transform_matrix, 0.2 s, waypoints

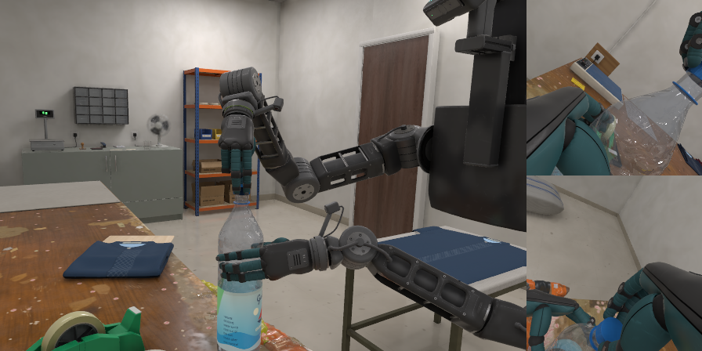R 606 -169 344, -1 0 -100, 55 84 0, 24, tips 15 25 125, 24 64 125, 6 66 125, -10 43 56. L 605 -168 208, 38 -90 -21, -92 -39 0, 86, tips 15 0 124, 21 -104 125, 4 -98 125, -12 -101 122. Camera 954 491 479, -51 -85 -15, -86 51 2
right matrix: -0.838 0.546 -0.005 0.606 0.546 0.838 0.001 -0.169 0.005 -0.002 -1.000 0.344; gripper: 0.024; thumb: 0.015 0.025 0.125; index: 0.024 0.064 0.125; middle: 0.006 0.066 0.125; ring: -0.010 0.043 0.056
left matrix: 0.080 -0.921 0.381 0.605 -0.197 -0.389 -0.900 -0.168 0.977 -0.003 -0.213 0.208; gripper: 0.086; thumb: 0.015 0.000 0.124; index: 0.021 -0.104 0.125; middle: 0.004 -0.098 0.125; ring: -0.012 -0.101 0.122

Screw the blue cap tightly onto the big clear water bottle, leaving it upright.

right matrix: -0.932 0.362 -0.006 0.606 0.362 0.932 -0.001 -0.169 0.005 -0.003 -1.000 0.344; gripper: 0.010; thumb: 0.016 0.045 0.119; index: 0.023 0.055 0.123; middle: 0.006 0.056 0.121
left matrix: 0.081 -0.921 0.381 0.605 -0.198 -0.389 -0.900 -0.168 0.977 -0.002 -0.214 0.208; gripper: 0.071; thumb: 0.015 -0.009 0.125; index: 0.021 -0.102 0.126; middle: 0.004 -0.095 0.126
